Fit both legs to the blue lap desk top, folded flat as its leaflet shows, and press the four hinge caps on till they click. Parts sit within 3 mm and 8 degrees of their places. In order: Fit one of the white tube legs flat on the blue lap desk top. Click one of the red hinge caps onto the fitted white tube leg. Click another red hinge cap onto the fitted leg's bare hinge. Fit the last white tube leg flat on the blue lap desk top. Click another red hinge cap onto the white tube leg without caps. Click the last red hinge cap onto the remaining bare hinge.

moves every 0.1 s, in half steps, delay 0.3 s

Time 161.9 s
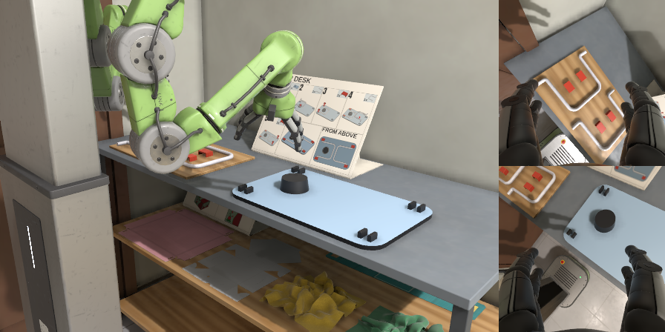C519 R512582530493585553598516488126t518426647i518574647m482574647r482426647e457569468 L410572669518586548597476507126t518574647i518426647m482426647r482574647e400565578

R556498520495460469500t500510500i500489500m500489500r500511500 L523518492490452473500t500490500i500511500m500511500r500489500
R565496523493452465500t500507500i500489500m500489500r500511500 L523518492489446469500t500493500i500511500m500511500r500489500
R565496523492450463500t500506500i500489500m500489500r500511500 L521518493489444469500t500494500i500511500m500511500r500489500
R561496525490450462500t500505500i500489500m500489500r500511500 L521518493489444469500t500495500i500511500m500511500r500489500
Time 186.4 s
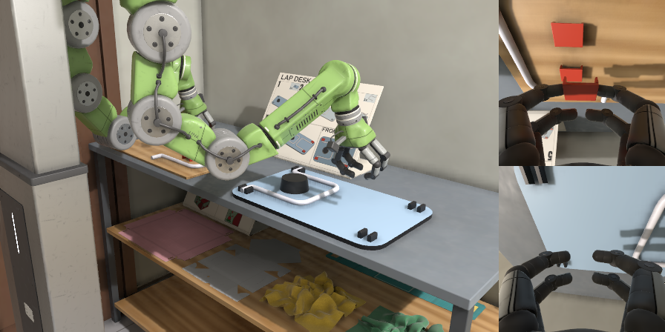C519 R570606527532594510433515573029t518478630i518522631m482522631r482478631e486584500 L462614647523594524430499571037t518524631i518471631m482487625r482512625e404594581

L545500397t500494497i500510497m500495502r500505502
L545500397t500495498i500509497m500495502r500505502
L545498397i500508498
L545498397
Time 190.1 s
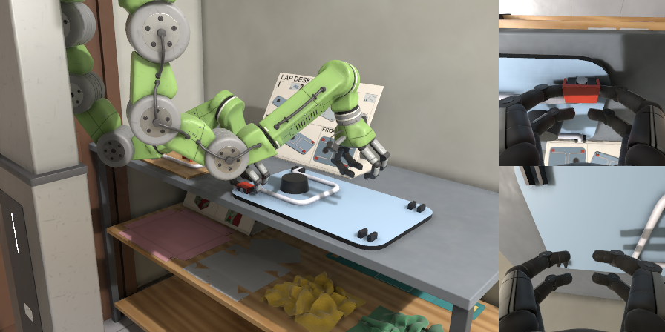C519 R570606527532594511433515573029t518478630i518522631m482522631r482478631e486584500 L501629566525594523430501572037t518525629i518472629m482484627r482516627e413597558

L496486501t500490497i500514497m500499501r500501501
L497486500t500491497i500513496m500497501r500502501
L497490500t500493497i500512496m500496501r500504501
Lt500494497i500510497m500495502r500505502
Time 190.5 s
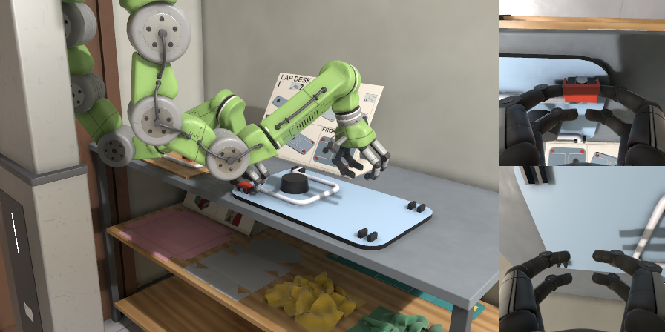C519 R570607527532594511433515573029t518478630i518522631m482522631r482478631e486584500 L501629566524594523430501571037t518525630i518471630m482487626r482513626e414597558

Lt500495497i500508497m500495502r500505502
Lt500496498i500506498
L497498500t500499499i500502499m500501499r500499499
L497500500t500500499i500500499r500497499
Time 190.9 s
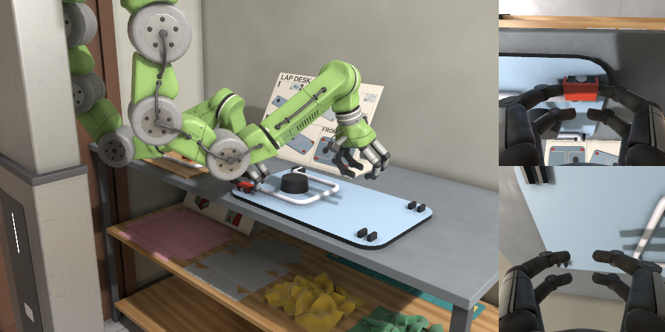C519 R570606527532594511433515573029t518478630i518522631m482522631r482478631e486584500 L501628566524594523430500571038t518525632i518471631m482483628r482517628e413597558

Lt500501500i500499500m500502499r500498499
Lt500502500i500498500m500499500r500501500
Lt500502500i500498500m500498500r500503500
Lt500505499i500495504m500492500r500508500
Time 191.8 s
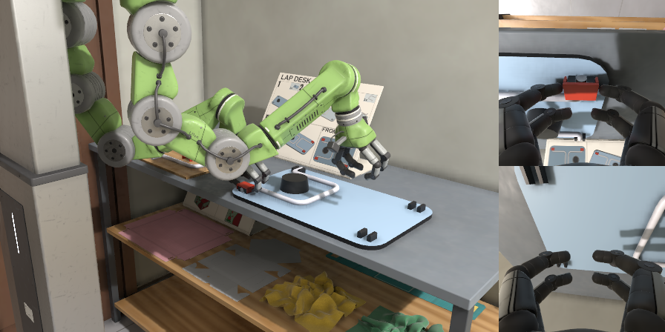C519 R570606527532594511433515573029t518478630i518522631m482522631r482478631e486584500 L501628566525594523430501572054t518534632i518464637m482473630r482527630e414597558

L488450523i500500499
L477434545i500502497
L464438569i500503495
L457458587
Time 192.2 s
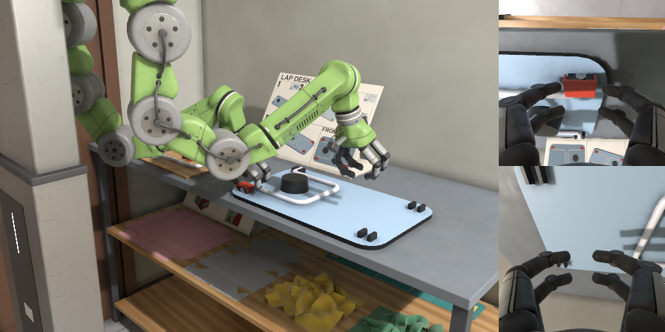C519 R570606527532594511433515573029t518478630i518522631m482522631r482478631e486584500 L500624567524594523430501572056t518534633i518462638m482466633r482533633e414596559

L454478599501500501500i500501498
L451490601503500500500
L451496601
L451498601
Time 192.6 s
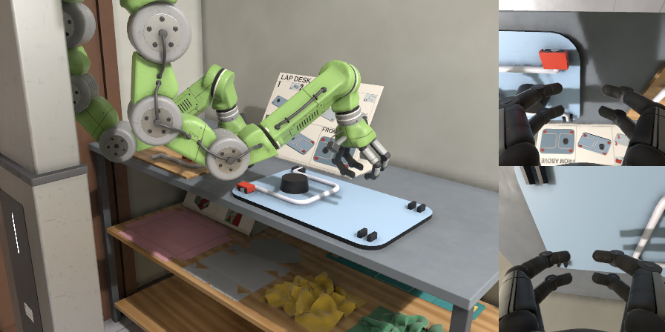C519 R570606527532594511433515573029t518478630i518522631m482522631r482478631e486584500 L493613582525594523430501572052t518534633i518466633m482466633r482534633e411594563

L451498601
L450500600503500500500
L451500601
L451498601
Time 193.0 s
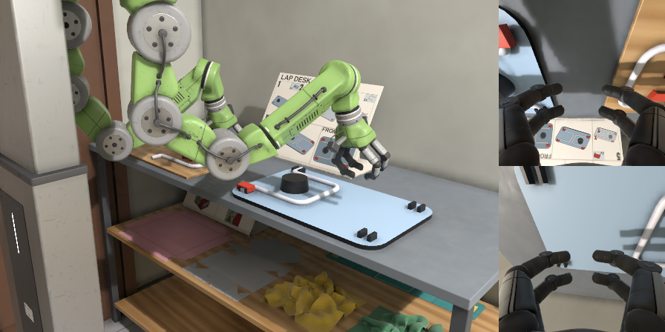C519 R570606527532594511433515573029t518478630i518522631m482522631r482478631e486584499 L483613604525594523431501572052t518534633i518466633m482466633r482534633e406595568

L452498600
L451500599503498500500
L448500599
L445498598504500499500
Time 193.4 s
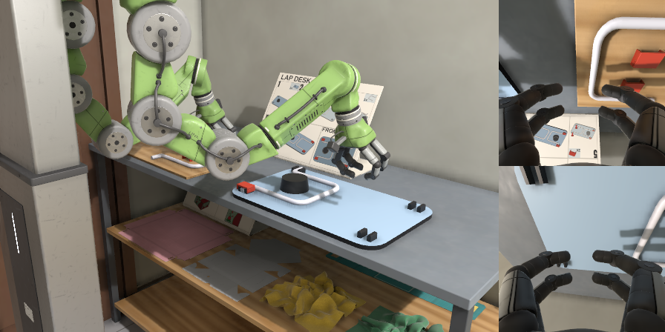C519 R570606527532594511433515573029t518478630i518522631m482522631r482478631e486584500 L474613625526594524431501572052t518534633i518466633m482466633r482534633e404595574

L443498596
L440498593
L437498590
L431498587
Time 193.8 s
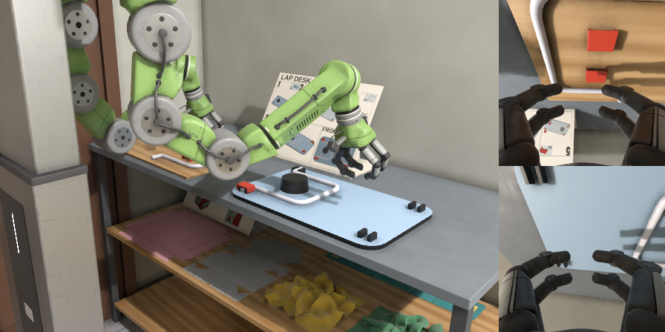C519 R570606527532594511433515573029t518478630i518522631m482522631r482478631e486584499 L463613646526593525431500572052t518534633i518466633m482466633r482534633e404594582

L428498584
L426498581
L424500580
L424502580
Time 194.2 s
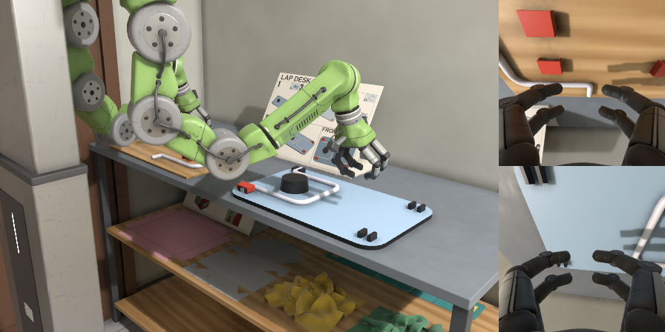C519 R570606527532594511433515573029t518478630i518522631m482522631r482478631e486584499 L450613665526593525431500572052t518534633i518466633m482466633r482534633e402591591

L426508578
L430520571
L446530553
L471536528
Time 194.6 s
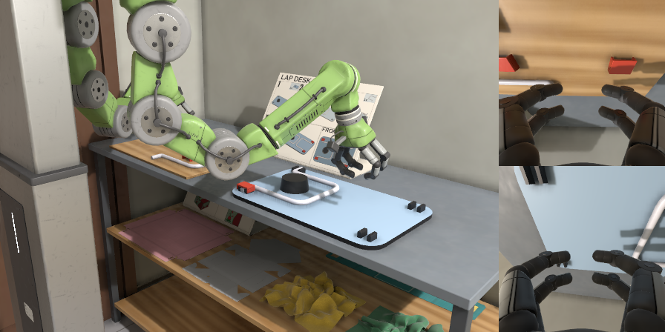C519 R570606527532594511433515573029t518478630i518522631m482522631r482478631e486584499 L434613683526593525431500572052t518534633i518466633m482466633r482534633e398588602

L491530506
L500514497
hold
hold
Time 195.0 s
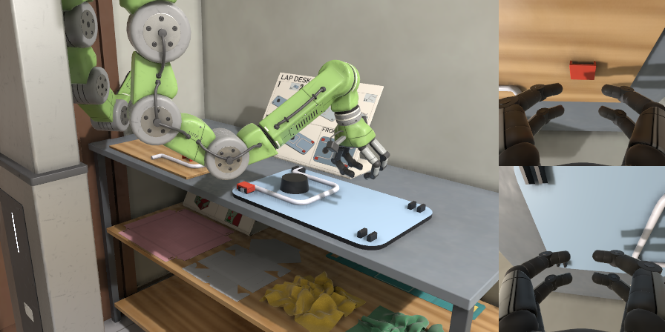C519 R570606527532594511433515573029t518478630i518522631m482522631r482478631e485584499 L425620693526593525431500572052t518534633i518466633m482466633r482534633e395587605

hold
hold
hold
L501498496
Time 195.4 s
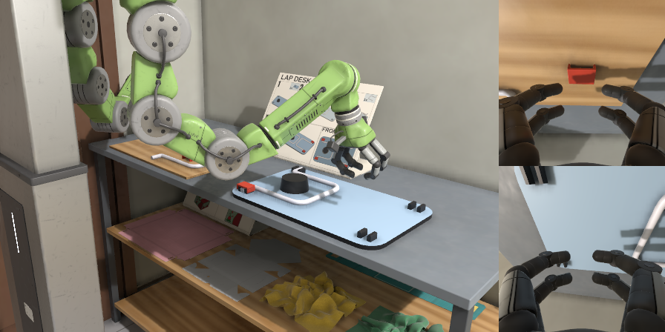C519 R570606527532594511433515573029t518478630i518522631m482522631r482478631e485584499 L425621692526593525431500572052t518534633i518466633m482466633r482534633e395587605

hold
hold
hold
L499516499
L499532499497498500500
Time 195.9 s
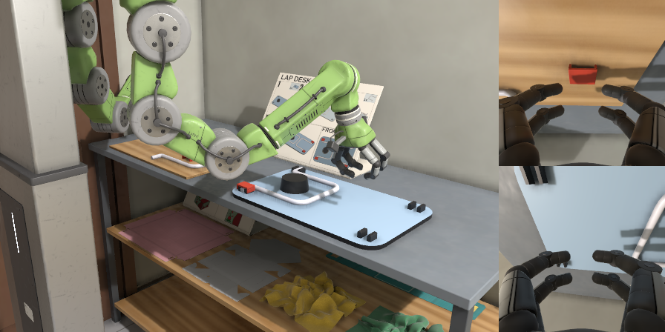C519 R570606527532594511433515573029t518478630i518522631m482522631r482478631e486584499 L425621692526593525431500572052t518534633i518466633m482466633r482534633e395588604

L499538499
L499532499500500500500t500497497i500503497m500503497r500498497
L499522499t500492497i500509497m500508497r500492497
L499510499t500488498i500512498m500512498r500488498
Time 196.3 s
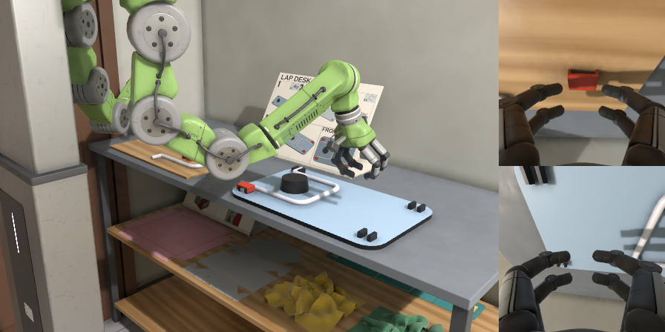C519 R570606527532594511433515573029t518478630i518522631m482522631r482478631e486584499 L425627692526594524430501571052t518534633i518466633m482466633r482534633e395588604

L499502499i500507500m500505500r500493500
Lt500506502i500500499m500505500r500495500
Lt500495498i500506497m500503498r500497498
Lt500488495i500515493m500512494r500488494
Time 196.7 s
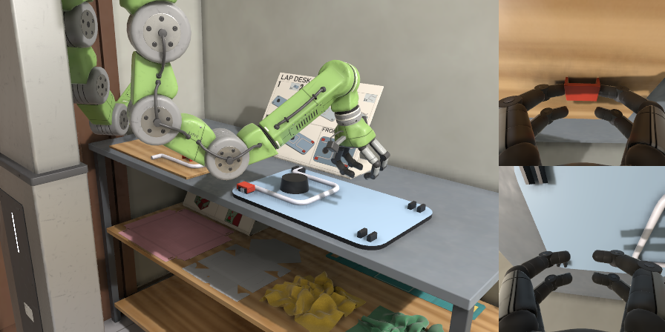C519 R570606527532594511433515573029t518478630i518522631m482522631r482478631e486584499 L425630692526593525430500572039t518526631i518472632m482476631r482524631e395589603

Lt500480491i500522489m500519489r500481489
Lt500481491i500525488m500519490r500482490
L500494497t500484492i500524489m500509496r500491496
L503480494t500486494i500521492m500499503r500501503
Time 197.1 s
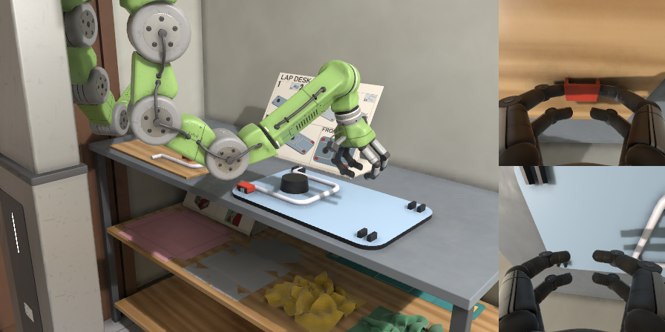C519 R570606527532594510433515573029t518478630i518522631m482522631r482478631e486584499 L425630692526593525430500572037t518525631i518472630m482486625r482513625e395589603

L509462492t500488495i500517494m500496504r500504504
L526442480t500491496i500514496m500493505r500508505
L543432466t500493496i500511497m500491504r500509504
L561444451t500495497i500508498m500491503r500509503
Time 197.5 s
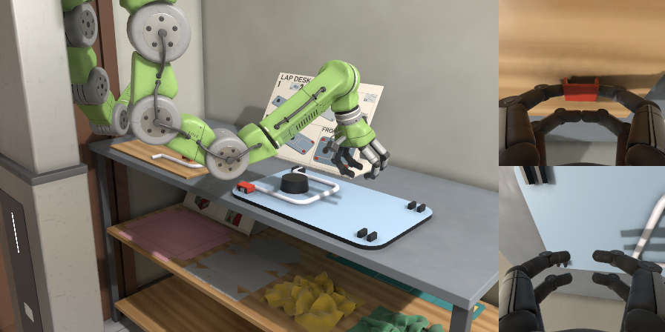C519 R570606527532594510433515573029t518478630i518522631m482522631r482478631e486584499 L426626691526593525430500572037t518524632i518472630m482492624r482508624e395589603

L578464440t500496497i500507498m500492502r500507502
L587482434t500496498i500505499m500494502r500506502
L588492433
L587498432t500494498i500509497m500501500r500499500
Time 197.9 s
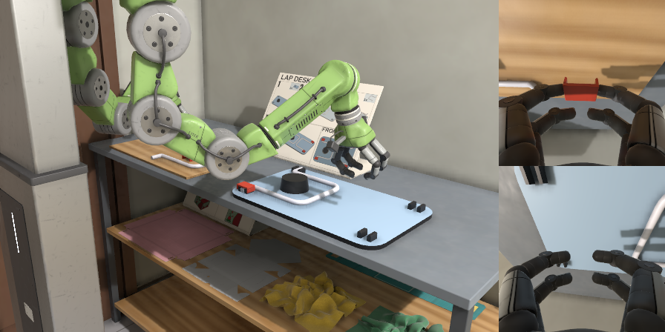C519 R570606527532594510433515573029t518478630i518522631m482522631r482478631e486584499 L438615682526593525430500572038t518525631i518471631m482482628r482518628e400588600

L587500432t500492497i500513495m500505498r500495498
L588498433t500491496i500515494m500508496r500492496
L587500432t500490496i500516494m500507497r500493497
L585500433
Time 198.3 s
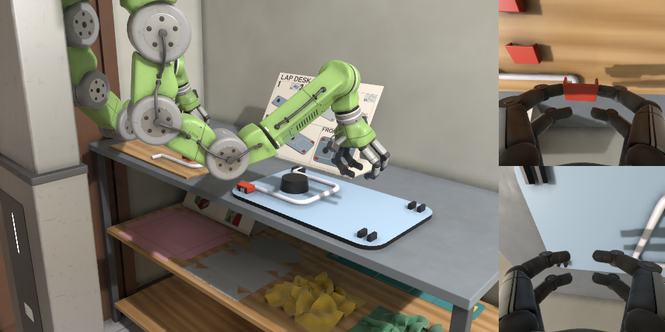C519 R570606527532594510433515573029t518478630i518522631m482522631r482478631e486584500 L457614668525593525430500572038t518525631i518471631m482481629r482519629e406590593

L585498433m500501500r500499500
L587498434t500491496i500514495
L587498434t500492496i500513496m500498501r500502501
L585498433t500493497i500511497m500496502r500504502
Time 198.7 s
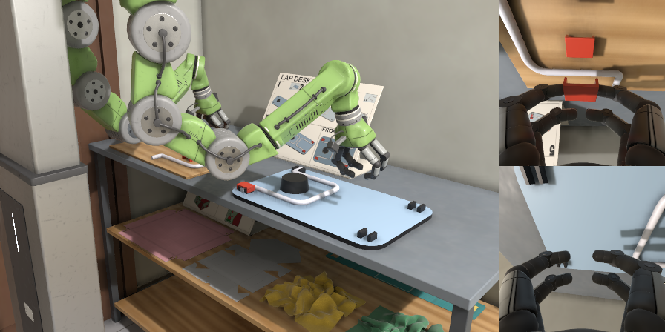C519 R570606527532594510433515573029t518478630i518522631m482522631r482478631e485584500 L475615654525593525430500572037t518525631i518471631m482487626r482513626e412590588

L585498433t500494498i500510497m500495502r500505502
L587498432t500495498i500509497
L587498432i500508497m500497501r500503501
L585498433
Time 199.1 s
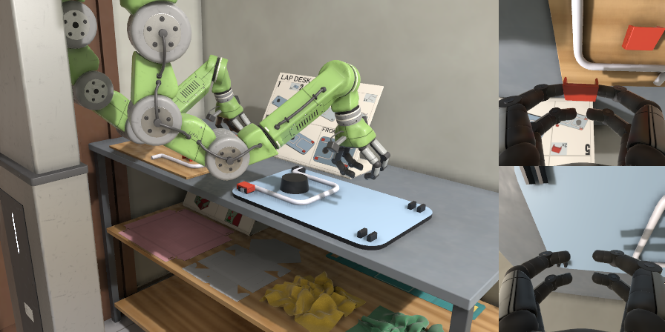C519 R570606527532594510433515573029t518478630i518522631m482522631r482478631e485584499 L494615640525594525430500571038t518525631i518471631m482484628r482516628e421589585

L584498434i500510497m500500499r500500499
L584498434499500499500t500493497i500512496m500502499r500498499
L584498434t500492497i500513495m500503499r500497499
L584498434t500491497i500514495m500504499r500496499
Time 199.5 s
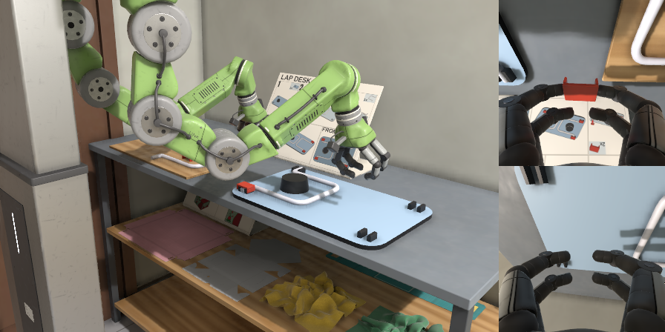C519 R570606527532594510433515573029t518478630i518522631m482522631r482478631e485584499 L513615626525594525430499572038t518525631i518471631m482481628r482519628e432584581

L584502434i500515495
L578516440i500514495
L566530450i500513496
L537536469t500492497i500512496m500499501r500501501
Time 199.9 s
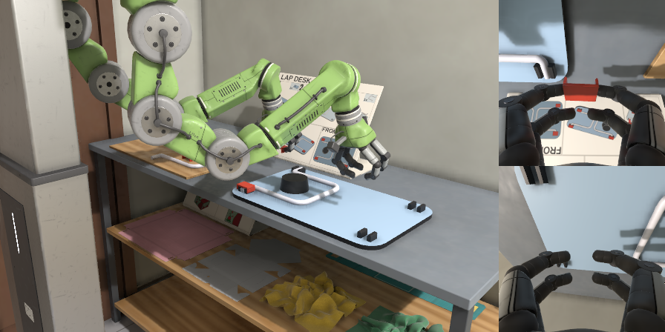C519 R570606527532594511433515573029t518478630i518522631m482522631r482478631e485584499 L531615612525594525430500571037t518525631i518471631m482485627r482515627e444577576

L513534487t500493497i500511497m500498501r500502501
L500522500t500494497i500510497m500497501r500503501
Li500509497m500497501r500503501
Lt500495497m500497501r500503501
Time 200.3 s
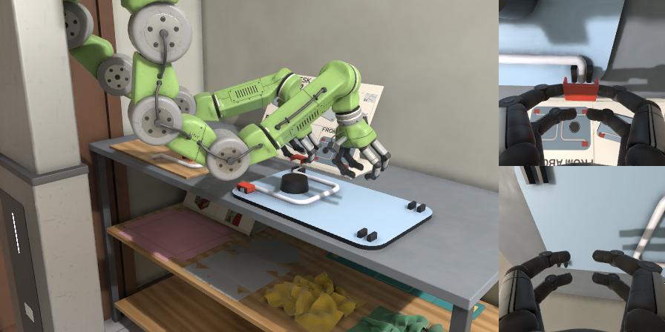C519 R570606527532594511433515573029t518478630i518522631m482522631r482478631e485584499 L541622604525594525430500571038t518525631i518471631m482485627r482515628e450572574

hold
Lt500494498m500499500r500501500
Lt500493497i500512496m500502499r500498499
L496498501t500492497i500513495m500503498r500497498
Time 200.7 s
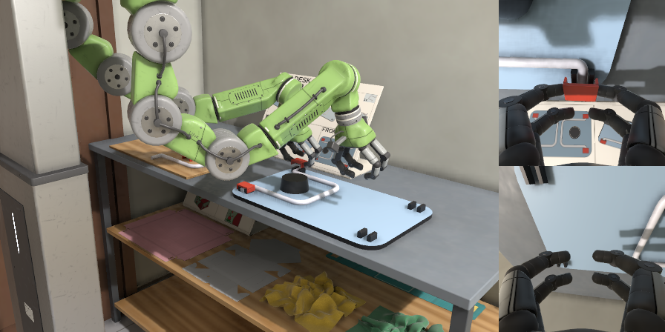C519 R570606527532594511433515573029t518478630i518522631m482522631r482478631e485584499 L541623605525594525430500571038t518525631i518471631m482482628r482518629e450573574

L494498503
Li500514495m500502499r500498499
Li500513496
hold
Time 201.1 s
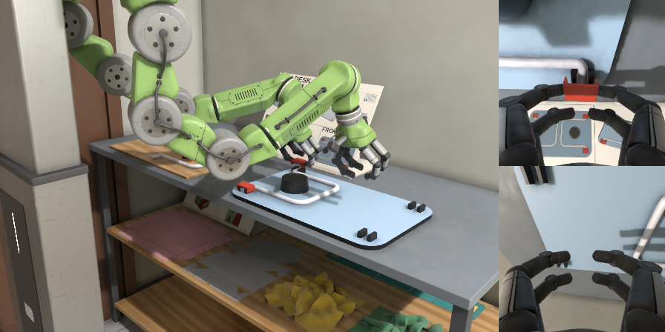C519 R570606527532594511433515573029t518478630i518522631m482522631r482478631e485584499 L541623605526594525430500572038t518525631i518471631m482484627r482516627e449573574

hold
L496506499
L496514499499498499500i500511496m500499501r500501501
L496520499t500493497
L496518501m500498501r500502501
L499516501i500510496
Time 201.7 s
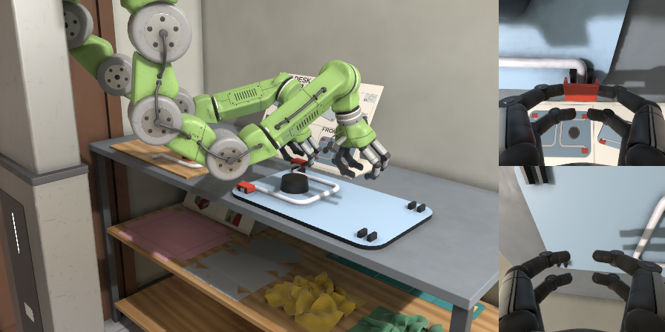C519 R570606527532594511433515573029t518478630i518522631m482522631r482478631e485584499 L541624605526594525430500571037t518525631i518472631m482485627r482515627e449574574

L497518500
L497518500i500510497
L496524499t500492497i500511497m500501499r500499499
L496526499t500491497i500513497m500503499r500497499
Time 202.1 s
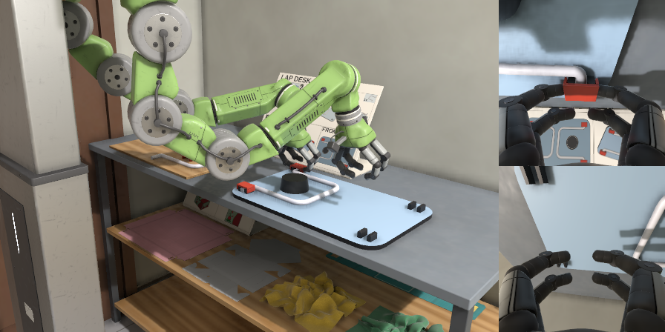C519 R570606527532594511433515573029t518478630i518522631m482522631r482478631e485584499 L541628605526594524429501571037t518525631i518472630m482483628r482517628e449574574

Lt500490497i500514497m500504498r500496498
L494516500t500489497i500515495m500504498r500496498
L494506500i500515496
L496496499m500501500r500499500
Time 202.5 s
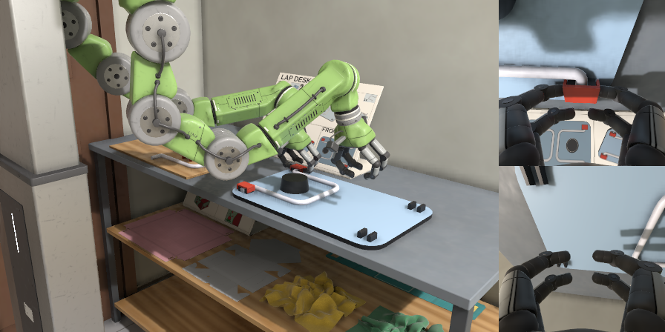C519 R570606527532594511433515573029t518478630i518522631m482522631r482478631e486584500 L541629605526593524430501571037t518526629i518472629m482484627r482516627e449573574

L496488499i500514497m500500501r500500501
L496488499t500490497i500513496m500498501r500502501
Lt500492497i500512496m500497501r500503501
Lt500493498i500511497m500496502r500504502
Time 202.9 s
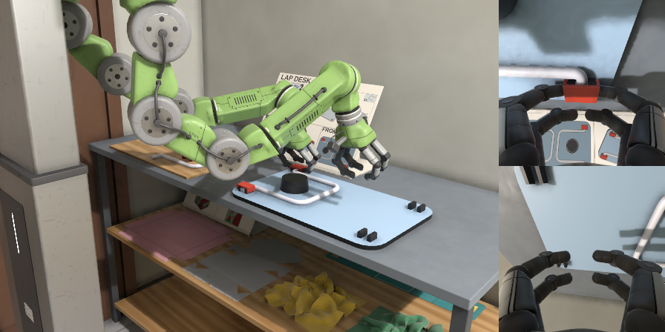C519 R570607527532594511433515573029t518478630i518522631m482522631r482478631e486584500 L541629605525594524429501571037t518525630i518472630m482487626r482513626e449574574

Lt500494498i500509497m500495502r500505502
L497494500t500496498i500507498m500497501r500503501
L497498500t500498499i500502499m500501499r500499499
L497500500t500500499i500500499
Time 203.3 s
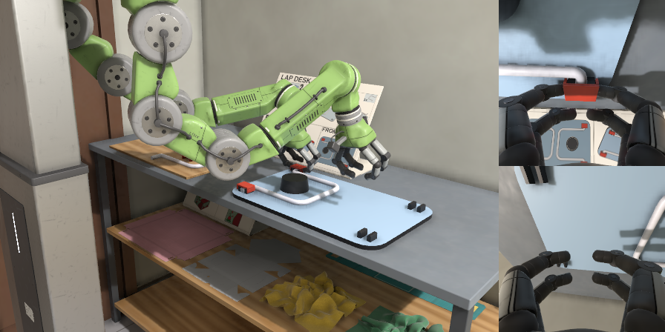C519 R570606527532594511433515573029t518478630i518522631m482522631r482478631e485584499 L541628605526594524429501571038t518525631i518471631m482484627r482516627e449574574

L497502500t500501500i500499500m500501499r500499499
Lt500502500i500498500m500499500r500501500
L497500500t500502500i500498500m500498500r500502500
Lt500505499i500494504m500492501r500508501
Lt500508502i500491510m500486505r500514505
Lt500506502i500494507m500486505r500514505
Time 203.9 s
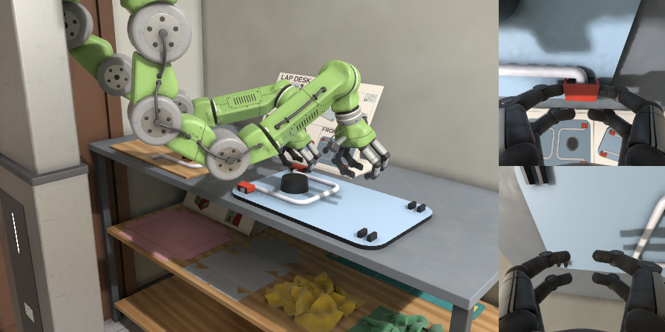C519 R570606527532594511433515573029t518478630i518522631m482522631r482478631e485584499 L541628605526593524429501571042t518528631i518469631m482483627r482517627e449574574

Lt501502502i500498502m500490504r500510504
Li500498500m500495502r500505502
L496506499
L496504499
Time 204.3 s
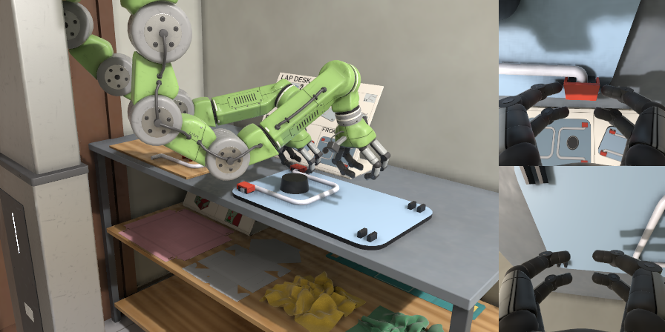C519 R570606527532594511433515573029t518478630i518522631m482522631r482478631e485584499 L541628605526593524430501571055t518535633i518464638m482470632r482530632e449574574

Li500498501r500501500
hold
R490498510 L492492500m500499500
R479500524 L489470503i500497501
R463500545 L476446512i500499500
